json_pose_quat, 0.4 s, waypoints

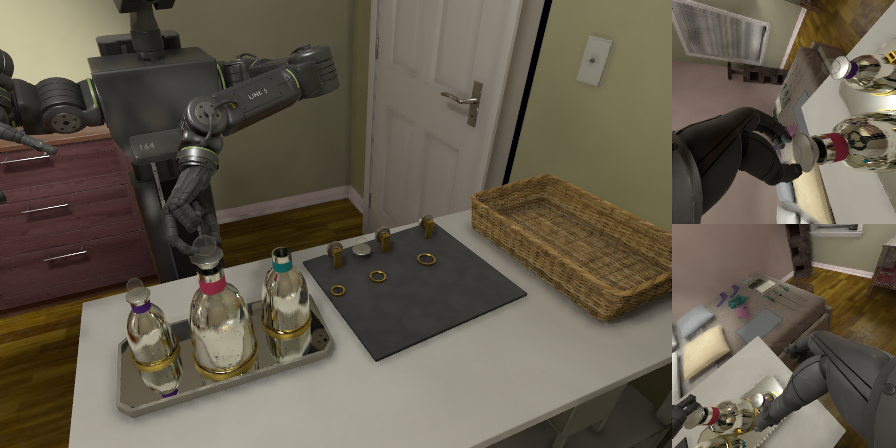R 443 -268 376, 55 57 -61, 44 -82 -37, 81, tips 13 -10 103, 18 89 104, 3 90 105, -11 90 102, -24 88 86. L 607 -57 269, 57 21 -79, -35 94 0, 30, tips 13 -18 105, 20 -60 105, 6 -60 105, -8 -36 47, -18 -35 43. Base. Camera 1203 -150 673, -73 41 -55, 49 87 0
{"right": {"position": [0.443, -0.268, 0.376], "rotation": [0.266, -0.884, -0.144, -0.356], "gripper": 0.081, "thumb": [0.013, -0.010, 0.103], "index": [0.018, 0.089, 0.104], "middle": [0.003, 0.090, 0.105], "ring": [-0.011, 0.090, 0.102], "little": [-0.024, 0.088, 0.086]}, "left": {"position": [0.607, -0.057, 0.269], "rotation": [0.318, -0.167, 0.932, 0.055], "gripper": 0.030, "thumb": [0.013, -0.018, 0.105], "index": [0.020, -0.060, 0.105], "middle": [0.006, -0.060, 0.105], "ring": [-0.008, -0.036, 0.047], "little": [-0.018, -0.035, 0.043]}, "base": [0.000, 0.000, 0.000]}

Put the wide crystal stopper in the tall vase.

{"right": {"position": [0.443, -0.267, 0.376], "rotation": [0.265, -0.884, -0.145, -0.356]}, "left": {"position": [0.607, -0.055, 0.268], "rotation": [0.317, -0.168, 0.932, 0.060], "gripper": 0.015, "thumb": [0.014, -0.033, 0.101], "index": [0.019, -0.053, 0.103], "middle": [0.005, -0.052, 0.102], "ring": [-0.009, -0.035, 0.047], "little": [-0.018, -0.034, 0.043]}, "base": [-0.001, 0.000, 0.000]}
